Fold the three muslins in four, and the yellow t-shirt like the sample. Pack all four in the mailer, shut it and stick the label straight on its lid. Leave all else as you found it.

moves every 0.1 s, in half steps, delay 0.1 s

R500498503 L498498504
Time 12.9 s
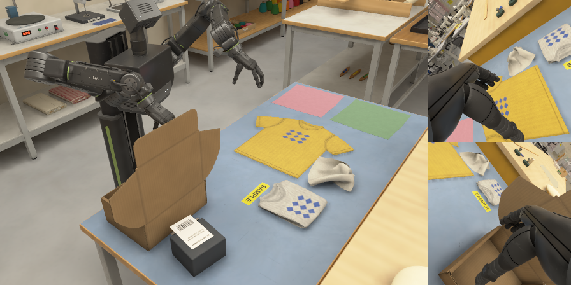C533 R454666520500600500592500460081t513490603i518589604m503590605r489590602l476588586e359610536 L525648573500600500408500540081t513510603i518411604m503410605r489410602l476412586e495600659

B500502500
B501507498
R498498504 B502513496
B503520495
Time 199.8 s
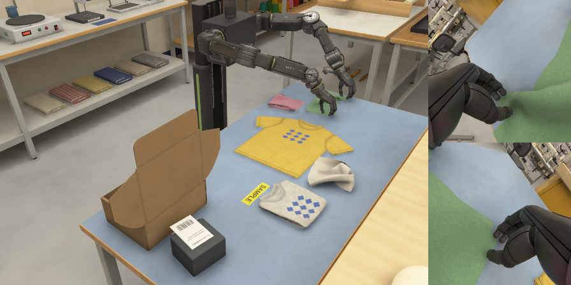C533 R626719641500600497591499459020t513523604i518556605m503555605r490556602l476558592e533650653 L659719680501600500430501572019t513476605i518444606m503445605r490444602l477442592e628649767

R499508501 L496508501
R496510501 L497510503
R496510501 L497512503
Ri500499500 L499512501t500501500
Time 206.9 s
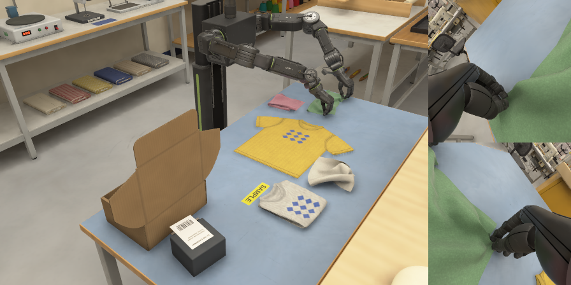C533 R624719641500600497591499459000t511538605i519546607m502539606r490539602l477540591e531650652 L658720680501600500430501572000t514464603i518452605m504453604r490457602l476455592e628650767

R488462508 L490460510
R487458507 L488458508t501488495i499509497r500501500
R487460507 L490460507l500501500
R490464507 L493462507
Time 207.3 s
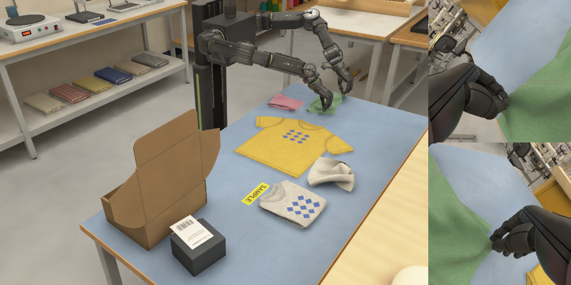C533 R622713642500600497591499459000t511538605i519546607m502539606r490539602l477540591e529647651 L656713681501600499430501572000t513465603i517452605m504454604r490457602l476455592e629646770

R491470505 L493470507t501487495
R493478504 L494476505
R494486503 L494486503m500503499
Li500510496
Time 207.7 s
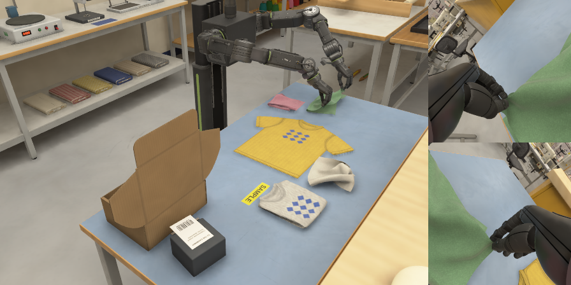C533 R621708643500600497591499459000t510538605i519546607m502539606r490539602l477540591e527644650 L655708682501600500430501572000t513464603i517452605m504454605r490458602l476456592e629643772

Lm500504498r500501500
hold
hold
hold
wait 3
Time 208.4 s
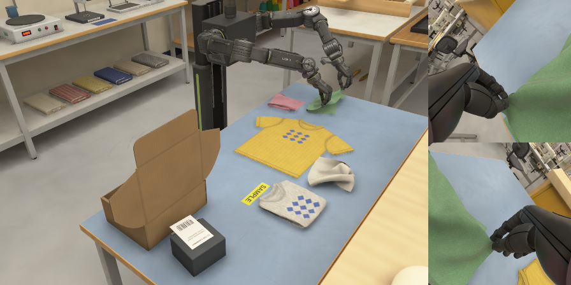C533 R621707643500600497591499459000t510538605i519546607m502539606r490539602l477540591e527643650 L655707682501600500430501572000t513464603i517452605m503454605r490459602l476456592e629643772

hold
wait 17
R497496503 L497496503
R494488503499500499500 L496486504499500499500
R490476501499502496500 L494476505497500497500e498484507
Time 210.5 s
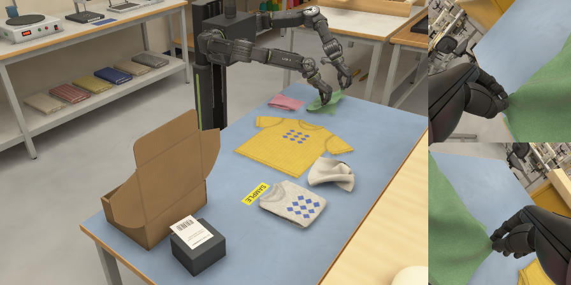C533 R621707643500600497591499459000t510539605i519546607m502539606r490539602l477540591e527643650 L655707682501600500430501572000t513464603i517452605m503454605r490459602l476456592e629643772

R487462501497504494500e486476497 L491462508496500496500
R484450501499506493500e480468497 L488450508495500494500
R483440499497506491500 L490440507493500493500
R484434498497506491500 L490436507492502494500
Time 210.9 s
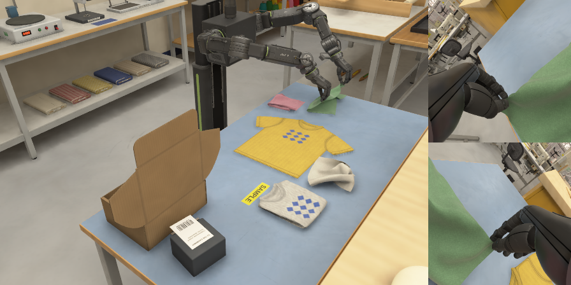C533 R619700643504600496590495457000t510539605i519546607m502539606r490539602l477540591e524639649 L654700683504600497430505572000t513464603i517452605m503454605r490459602l476456592e629639775

R485430495496506490500 L493432504492502494500
R486430497498506489500 L493428504492500494500
R487430495498506489500 L494430503493500493500e494470514
R490428495496506490500 L496428501492500491500e493470512
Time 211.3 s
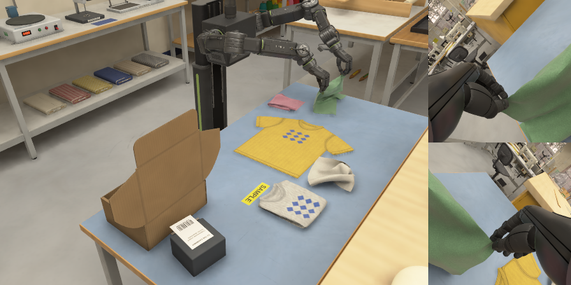C533 R617688642510599494588488454000t510539605i519546607m502539606r490539602l477540591e518634648 L653688684508599492431512572000t513464603i517452605m503454605r490459602l476456592e629634779

R492430494495504489500 L497430500492500491500e493472510
R495430494493504487500 L497430500490500490500e494476511
R496430493493502487500 L500430497489500491500e494478508
R497430491493502487500 L502430496488500490500e493478507
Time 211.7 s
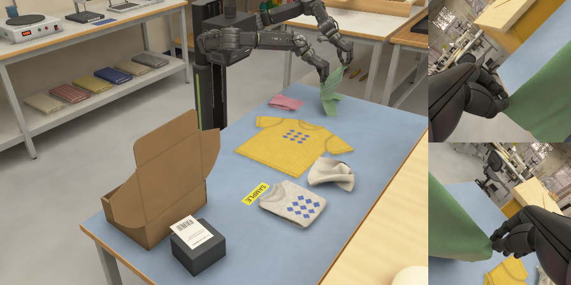C533 R616675641517598490585480452000t510539605i519546607m502539606r490539602l477540591e514629648 L653675683514598486432520571000t513464603i517452605m503454605r490459602l476456592e628628782

R500428489493502487500 L503430494489500491500
R502430490492502488500e494476508 L504430493490500490500
R503436489493502490500e497478508 L506436492490500490500
R503442492493502490500e498482507 L506442492492500491500
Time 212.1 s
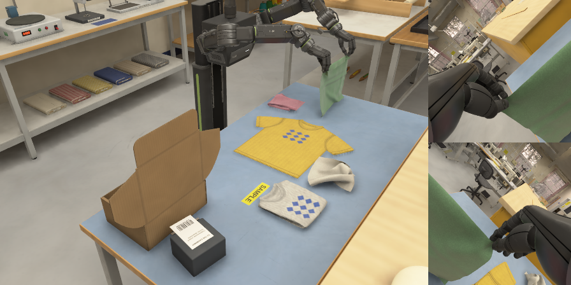C533 R617663638524596486583472452000t510539605i519546607m502539606r490539602l477540591e511625648 L654663682519596480433528569000t513464603i517452605m503454604r490459602l476456592e626624783

R503452492495502491500e500488506 L506452495493500493500
R502462493496502493500 L504462496495500494500
R500478497 L501476499
hold
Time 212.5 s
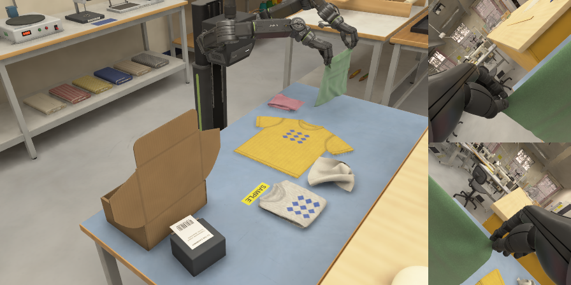C533 R618654637529594483581466452000t510539605i519546607m502539606r490539602l477540591e510622650 L656654680523594476435534568000t513464603i518452605m503454604r490459602l476456592e625622783

R499496501
hold
hold
hold
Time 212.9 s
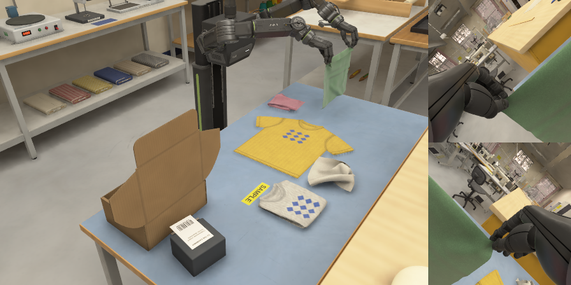C533 R618654637529594482581466452000t510539605i519546607m502539606r490539602l477540591e510621650 L656654680524594476435534568000t513464603i518452605m503454604r490459602l476456592e625621783

hold
hold
hold
hold
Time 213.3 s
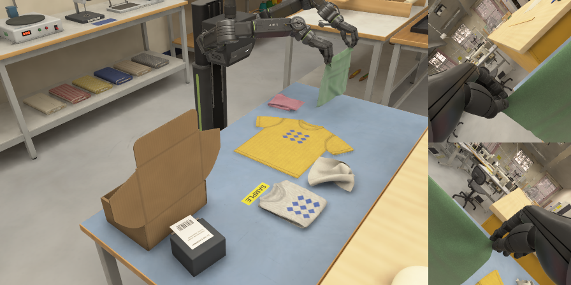C533 R618654637529594482581466452000t510539605i519546607m502539606r490539602l477540591e510621650 L656654680524594475435534568000t513464603i518452605m503454604r490459602l476456592e625621783

hold
hold
hold
hold
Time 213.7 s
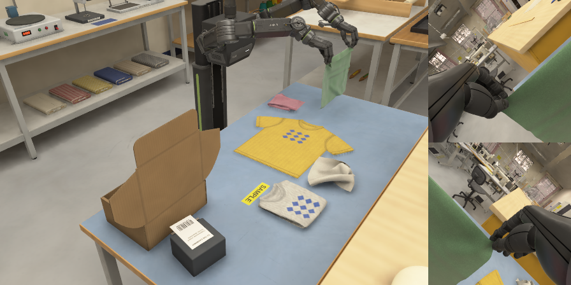C533 R618654637529594482581466452000t510539605i519546607m502539606r490539602l477540591e510621650 L656654680524594476435534568000t513464603i518452605m503454604r490459602l476456592e625621783

hold
hold
hold
hold
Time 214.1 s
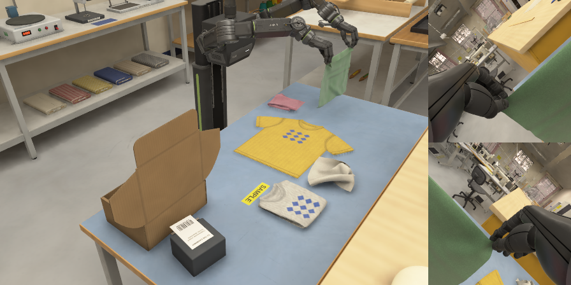C533 R618654637529594482581466452000t510539605i519546607m502539606r490539602l477540591e510621650 L656654680524594476435534568000t513464603i518452605m503454604r490459602l476456592e625621783

hold
hold
hold
hold
hold
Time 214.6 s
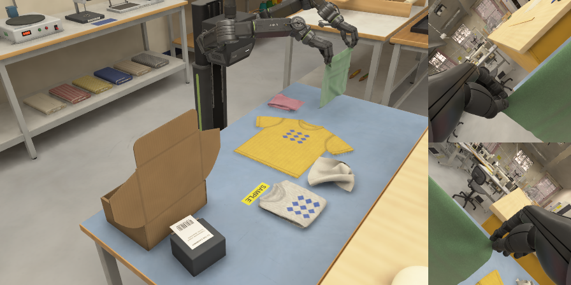C533 R618654637529594482581466452000t510539605i519546607m502539606r490539602l477540591e510621650 L656654680524594476435534568000t513464603i518452605m503454604r490459602l476456592e625621783

hold
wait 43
R503500497 L503500497
R510500490 L510500490
R518500484 L518500484
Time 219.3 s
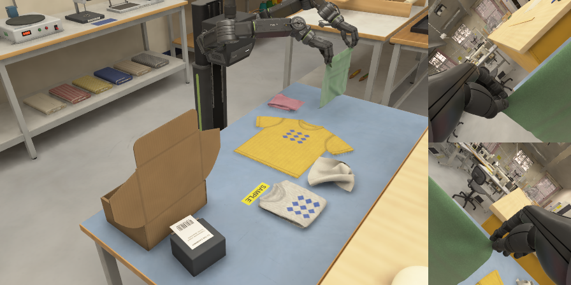C533 R618654636529594482581466452000t510539604i519546607m502539606r490539602l477540591e510622650 L656654680524594475435534568000t513464603i518452605m503454604r490459602l476456592e625621783

R523500478 L523500481
R526500475 L528500477
R529502475 L531502474
R529506473 L531506474
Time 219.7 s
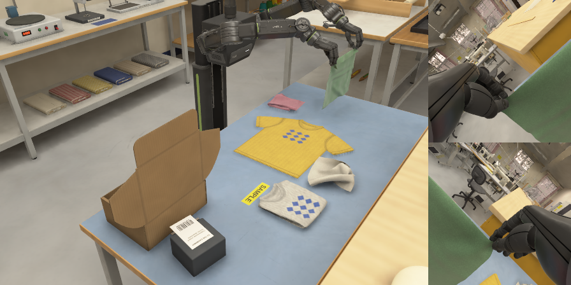C533 R622654633529594483581466452000t510539604i519546607m502539606r490539602l477540591e515623650 L660654676523594476435534568000t513464603i518452605m503454604r490459602l476456592e625623779

R528514477 L526514478
R518526484500500500500 L517526486501500501500
R506534495501500501500 L506534495
R491536505503500506500e504508499 L494536505504500504500e502508496
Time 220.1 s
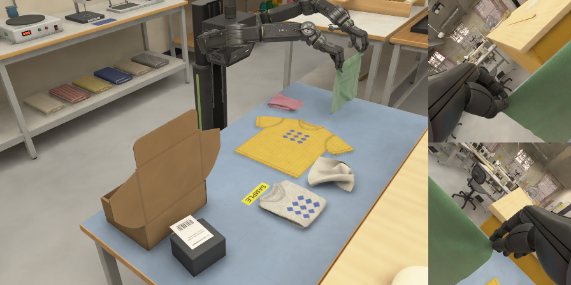C533 R628657628529594483581467452000t510539604i519546607m502539606r490539602l477540591e520626651 L665657672523594476435533568000t513464603i518452605m503454604r490459602l476456592e625626773

R481534515504500507500 L484534515504498504500
R474530522 L477530522505498506500
R471528525503500506500 L472528526504500504500
R471528525503500506500 L471528525506500503500
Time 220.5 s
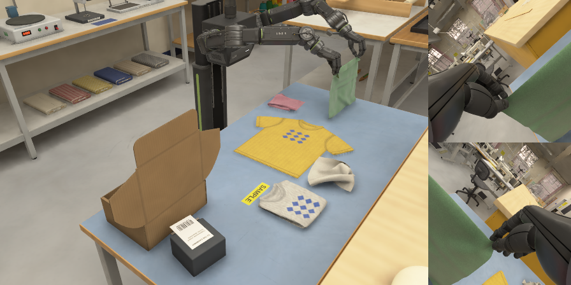C533 R625664630526595485582470451000t510539604i519546607m502539606r490539602l477540591e519627650 L663663673520595478433530568000t513464603i518452605m503454604r490459602l476456592e625627774

R472528523503500506500 L472528526504500504500
R472528526504500504500 L471528525504500504500
R471528525504500504500 L472528526504500504500
R471528525503500506500 L471528525504500504500
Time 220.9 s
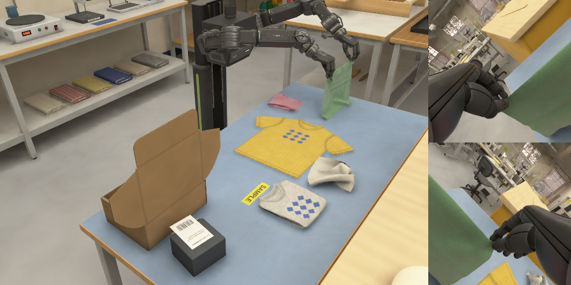C533 R621669634523596486583473451000t510539604i519546607m502539606r490539602l477540591e515628649 L658669678518596481433526569000t513464603i518452605m503454604r490459602l476456592e627627778

R472528523503500506500 L472528523504500504500
R472528523503500506500e490502495 L472528523505500506500
R471528525504500507500e489500497 L474528525
R471528525e492500497 L472528526504500504500
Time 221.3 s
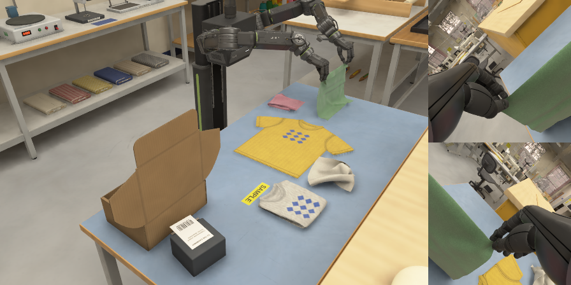C533 R615675639519597488584477450000t510539604i519546607m502539606r490539602l477540591e512628647 L653675682515597484432522570000t513464603i518452605m503454604r490459602l476456592e628628782

R471528525504500504500 L472528526504500504500
R472528523504500504500 L472528523506500503500e503502509
R472530523503500506500 L472528523506500503500e501500507
R472530523503500506500 L472528523504500504500
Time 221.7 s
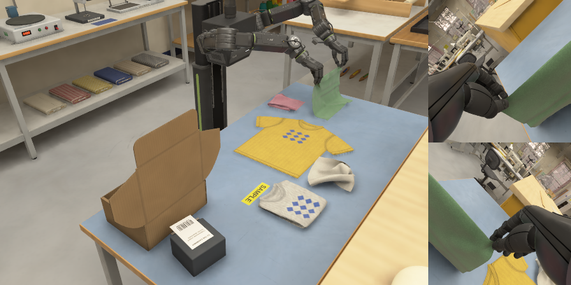C533 R610680643517598490584481450000t510539604i519546607m502539606r490539602l477540591e509629646 L648680687513598486432519570000t513464603i518452605m503454604r490459602l476456592e628629785

R471528525503500506500 L472528526504500504500
R474526525504500504500 L474526525504502504500
R477524522 L477524522
R480518516503500503500 L481520518503500503500
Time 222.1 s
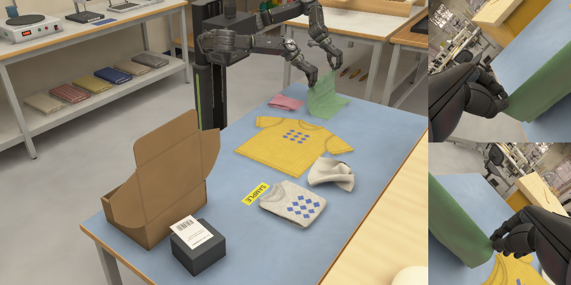C533 R605686647514599492585484449000t510539604i519546607m502539606r490539602l477540591e507630645 L643685691511599488431516571000t513464603i518452605m503454604r490459602l476456592e629630787

R484514512 L484514512
R488508508 L488508508
hold
hold
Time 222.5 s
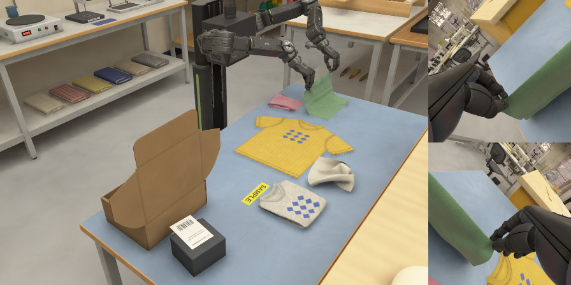C533 R603688649513599493585485449000t510539604i519546607m502539606r490539602l477540591e506631644 L641688693510599489431515571000t513464603i518452605m503454604r490459602l476456592e629631788

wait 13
R499498501
hold
hold
hold
hold
hold
hold
hold
hold
R499506501500500503500 L500504500501500501500
R500512500501500504500 L499512499503500503500
R500520500503500506500 L499522499504500504500
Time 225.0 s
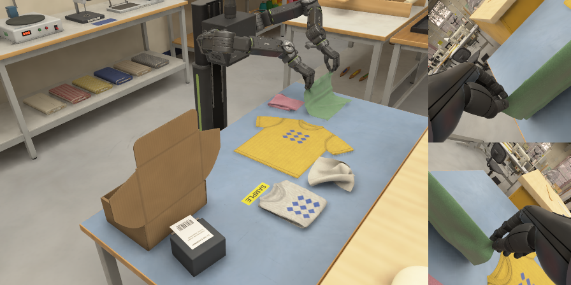C533 R603689649512599493585486449000t510539604i519546607m502539606r490539602l477540591e506631645 L641689693509599490431514571000t513464603i518452605m503454604r490459602l476456592e630631788

R501526499 L500528497504500504500
R503532497503500503500 L502530496504500504500
R504534493503500503500e518512502 L506532495e501510480
R510534488503500506500 L512532489503500503500
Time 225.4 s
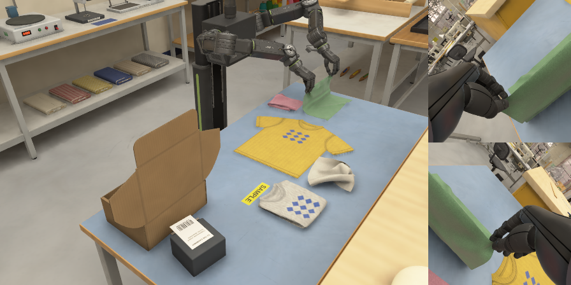C533 R604694649509599495585489449000t510539604i519546607m502539606r490539602l477540591e508633644 L641694692507600493431510571000t513464603i518452605m503454604r490459602l476456592e630633786

R515530486 L516532488503500503500
R519528485 L519530485
R520528484501500501500 L520528484501500501500
R522526482501500501500 L520526481501500501500
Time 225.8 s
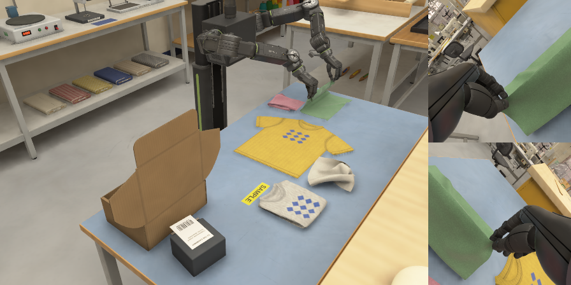C533 R607700646506600496586492449000t510539604i519546607m502539606r490539602l477540591e512635645 L644700689505600494431507572000t513464603i518452605m503454604r490459602l476456592e630636782

R520526481501500501500 L520526481
R520526481501500501500 L520526481503500500500
R519526482501500501500 L519526482501500501500
R519526482501500504500 L520526484503500503500
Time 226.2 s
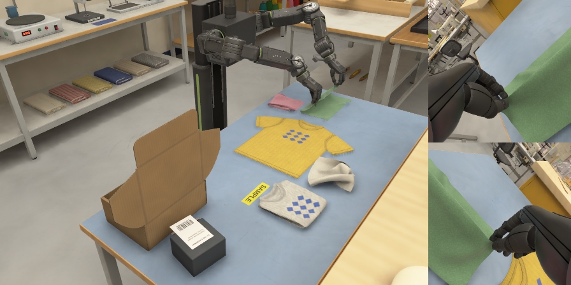C533 R611705643505600497586494449000t510539604i519546607m502539606r490539602l477540591e516639646 L648705686504600496431505572000t513464603i518452605m503454604r490459602l476456592e630639778

R520526484 L520526484
R522526482501500501500 L522526482501500501500
R520526481501500501500 L522528482501500501500
R520526481503502503500 L520526481503500503500
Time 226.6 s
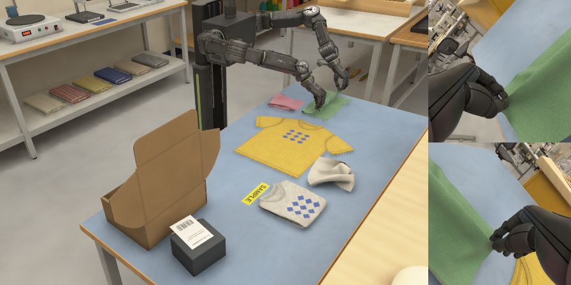C533 R614709640503600498586497449000t510539604i519546607m502539606r490539602l477540591e521643647 L652710683502600497430503572000t513464603i518452605m503454604r490459602l476456592e629643773

R519526482 L519526482
R519524485500500503500 L518524484503500500500
R516522485500500503500 L517522486503500500500
R515516486e526516514 L513516488501500501500e490514474
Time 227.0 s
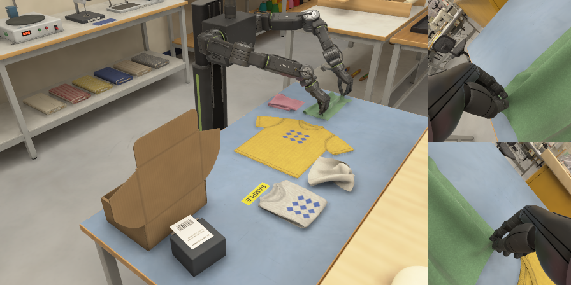C533 R618715636500600500586499449000t510539604i519546607m502539606r490539602l477540591e525647649 L656715679500600500431501572000t513464603i518452605m503454604r490459602l476456592e628647768

R510514490501500501500 L512512492
L506506495
R501502499 L501502499500500500500
hold
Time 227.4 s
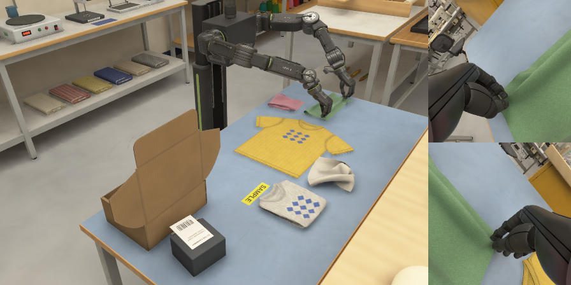C533 R620718634499600500586501449000t510539604i519546607m502539606r490539602l477540591e529649650 L658717677499600500431499572000t513464603i518452605m503454604r490459602l476456592e627649765

R499498501
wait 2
R500498500 L500498500
R503498497 L503498497
R504498496501500501500 L506498495501500501500
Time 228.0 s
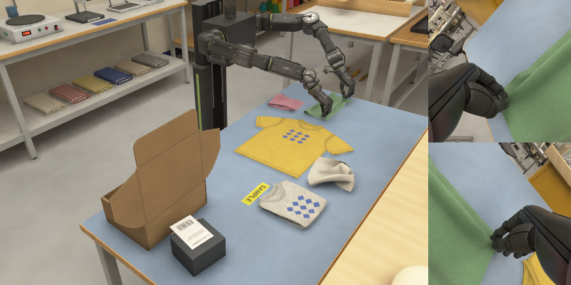C533 R621717634499600500586501449000t510539604i519546607m502539606r490539602l477540591e529649651 L658717677499600500431499572000t513464603i518452605m503454604r490459602l476456592e627649765

R506496495503500503500 L507498493503500503500
R509496492501500504500 L509496492504500504500
R510498490503500506500 L510496493506500503500
R509500492503500506500 L510498493506500503500
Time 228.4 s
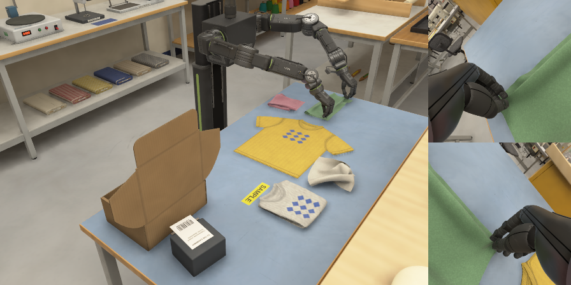C533 R622717633498600501586502449000t510539604i519546607m502539606r490539602l477540591e531651652 L659717676498600501431498572000t513464603i518452605m503454604r490459602l476456592e626651762

R506500495504500507500 L506500495507500504500
R500500500 L500502500
R496502504501500504500 L494502503503500503500
hold
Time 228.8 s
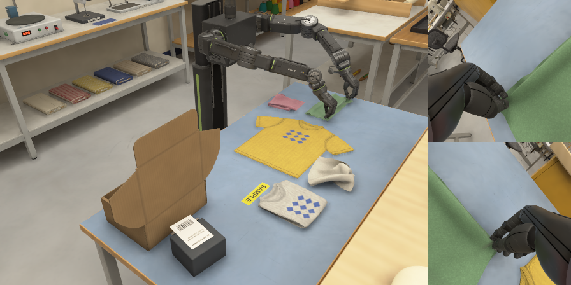C533 R624717631494600504586507449000t510539604i519546607m502539606r490539602l477540591e534653654 L661717674495600506431492572000t513464603i518452605m503454604r490459602l476456592e624652759

L497500503
hold
hold
hold
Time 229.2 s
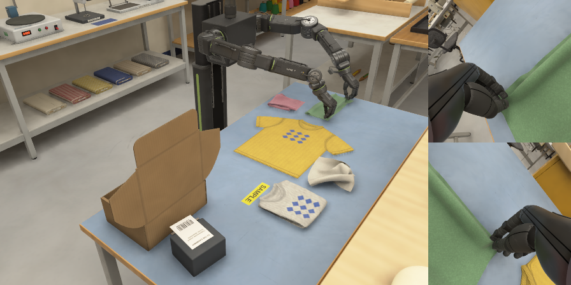C533 R623718632493600504585508449000t510539604i519546607m502539606r490539602l477540591e534653654 L661718675494600506431492572000t513464603i518452605m503454604r490459602l476456592e624653759

hold
hold
L498498504
R497498503
hold
L497498503
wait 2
Rt504516493i497487495m502496497r500501500l500501501 Lt501489496i500508497m500502499r500498500l500499500
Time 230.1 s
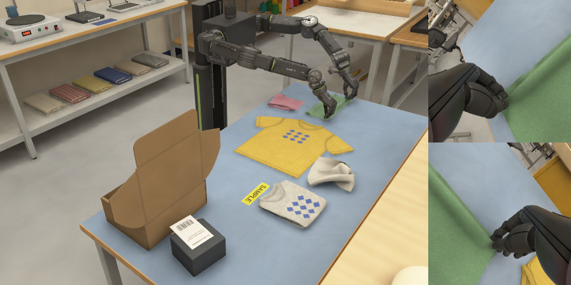C533 R623718632493600504585508449000t510539604i519546607m502539606r490539602l477540591e534653654 L661718675494600506431492572000t513464603i518452605m503454604r490459602l476456592e624653759

Rt503502498i498497498m501505499r499509501l498508501 Lt500500499i500501499m500496500r499492501l499493501
Rt502486500i499509499m501515500r499517500l499516501 Lt499512501i500492500m500490501r500488501l500487501
Rt503481501i499511499m500514500r499518500l500516500 Lt499516501i500489500m500489500r500486500l501485500
Rt502480500i499513499m501513500r501511499 Lt499515502
Rt500490500i500507500r501506500l501506499 Lt500507501m500496500r500494499
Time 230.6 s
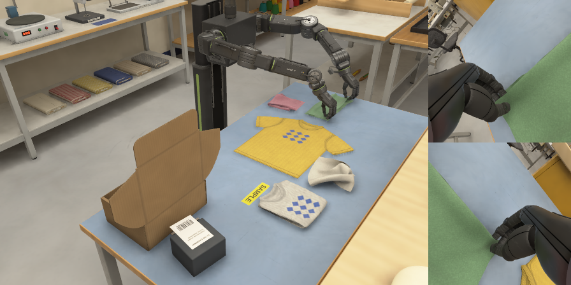C533 R623718632493600504585508449010t512529605i518553606m503552606r489553603l475554593e534653654 L661718675494600506431492572015t513473604i518446605m503445605r489447603l476444593e624653759

Rt500497500i500502500l501504499
Rr500501500
hold
hold
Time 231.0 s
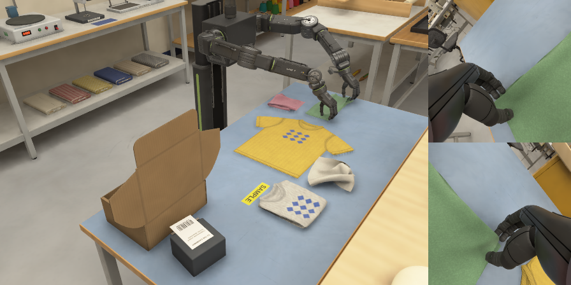C533 R623718632493600504585508449027t513519605i518559605m504558605r490559602l477560592e534653654 L661718675494600506431492572026t513480605i518441605m503442605r489441602l477439592e624653759

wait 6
R497492503501500499500 L497492503
R499486501500500497500 L497486503
R497480500 L499478501497500497500
R499476501499500496500 L499474501
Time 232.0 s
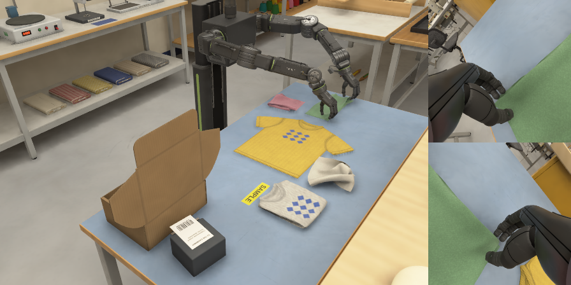C533 R623716632493600504586508449027t513519605i518559605m504558605r490559602l477561592e534652654 L661717675494600506431492572026t513480605i518441605m503441605r489441602l477439592e625652759

R499472501499500496500 L499472501496500496500
R499470501497500494500 L497472500
R499474501 L497474500496500498500
R497480500497500497500 L499480501
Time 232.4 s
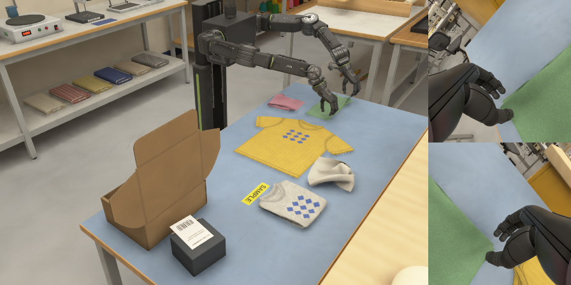C533 R623712631496600503586505449027t513519605i518559605m504558605r490559602l477561592e532650653 L661712674497600504431495572026t513480605i518441605m503441605r489441602l477439592e625649761

R499488501499500499500 L499488501499500499500
hold
hold
hold
